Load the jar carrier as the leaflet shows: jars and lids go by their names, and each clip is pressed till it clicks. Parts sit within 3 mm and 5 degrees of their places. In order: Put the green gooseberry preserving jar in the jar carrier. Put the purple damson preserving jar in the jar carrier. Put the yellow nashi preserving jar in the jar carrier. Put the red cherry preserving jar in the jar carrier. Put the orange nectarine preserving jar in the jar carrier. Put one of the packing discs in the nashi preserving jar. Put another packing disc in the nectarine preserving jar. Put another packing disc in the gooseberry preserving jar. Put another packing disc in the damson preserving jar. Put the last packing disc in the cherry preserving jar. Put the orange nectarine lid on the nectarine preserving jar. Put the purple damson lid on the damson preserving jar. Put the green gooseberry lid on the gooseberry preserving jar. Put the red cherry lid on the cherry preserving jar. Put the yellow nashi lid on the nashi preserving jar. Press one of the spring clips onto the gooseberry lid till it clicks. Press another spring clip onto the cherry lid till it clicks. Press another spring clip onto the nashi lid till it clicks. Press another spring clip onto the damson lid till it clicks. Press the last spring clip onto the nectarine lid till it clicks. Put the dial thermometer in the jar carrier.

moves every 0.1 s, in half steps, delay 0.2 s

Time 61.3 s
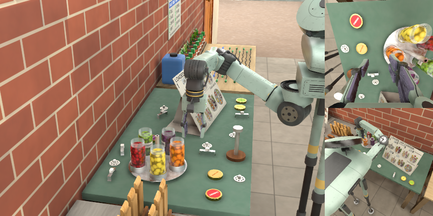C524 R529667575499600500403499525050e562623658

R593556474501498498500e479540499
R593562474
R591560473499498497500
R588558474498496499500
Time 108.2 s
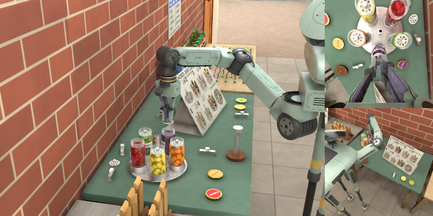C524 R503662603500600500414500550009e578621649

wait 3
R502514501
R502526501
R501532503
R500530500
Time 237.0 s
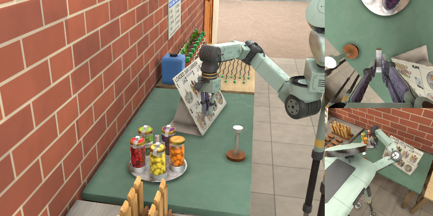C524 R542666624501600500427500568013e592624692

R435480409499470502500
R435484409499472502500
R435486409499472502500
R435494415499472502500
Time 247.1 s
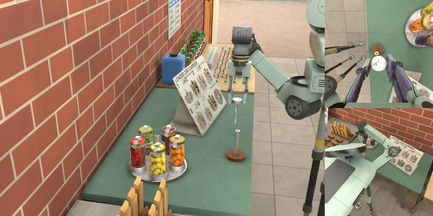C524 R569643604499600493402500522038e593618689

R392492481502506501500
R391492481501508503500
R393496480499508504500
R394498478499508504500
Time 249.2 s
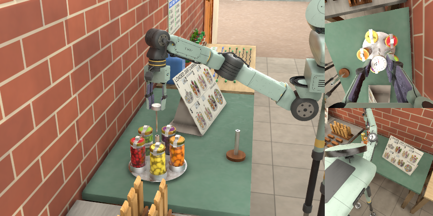C524 R492643586497600493408500538038e565620631

R501514503
R500514500
R500518500
R500524500
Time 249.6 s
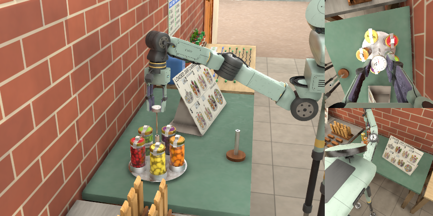C524 R492645586497600493408500538038e564621634

R500532500
R500540500
R500550500
R500556500
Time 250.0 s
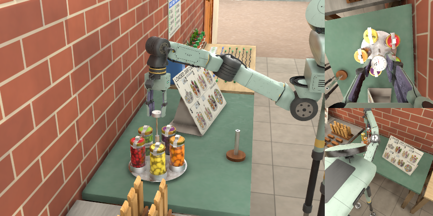C524 R492651586497600494408500538038e564623637

R500558500
R500556500
R500548500
R500540500
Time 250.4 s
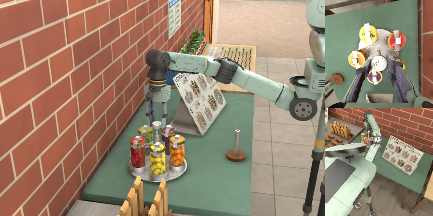C524 R492663586497600493408500538038e562628643

R500530500
R500522500
R500512500
hold
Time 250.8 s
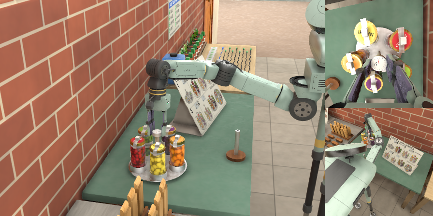C524 R492671586497600493408500538038e561632646

hold
hold
hold
R500504500500500500512
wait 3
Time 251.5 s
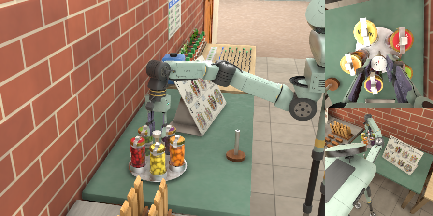C524 R492672586497600493408500538041e561633647

hold
hold
R500486500
R501462503
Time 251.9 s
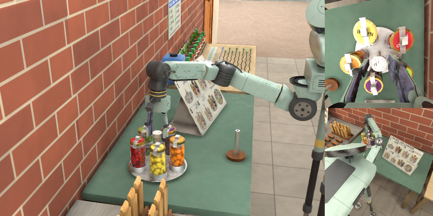C524 R492672586497600493408500538050e561633647

R506436506500500500520
R516414514
R526404523
R533404534
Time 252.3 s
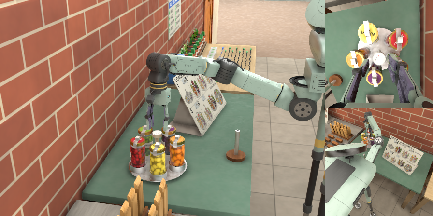C524 R493663587497600493408500538052e562630645

R531422533
R525440527
R516462516
R506484506
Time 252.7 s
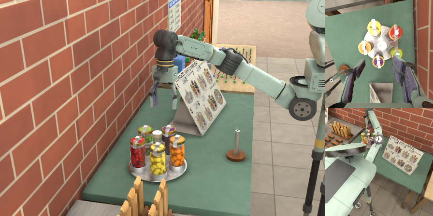C524 R500644594497600493408500538070e567620648

hold
R500502500
hold
hold
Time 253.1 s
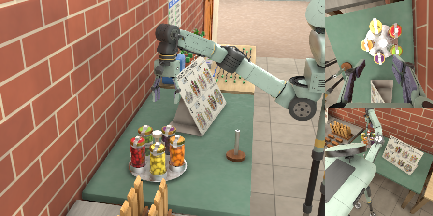C524 R501640595497600493408500538070e568618648

R500500500
hold
hold
hold
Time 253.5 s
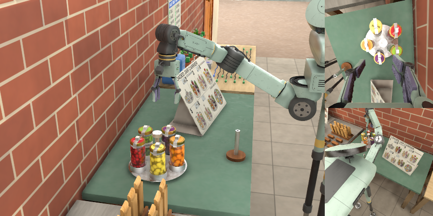C524 R501640595497600493408500538070e568618648

hold
hold
hold
hold
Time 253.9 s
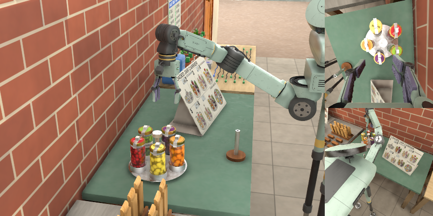C524 R501640595497600493408500538070e568618648

done
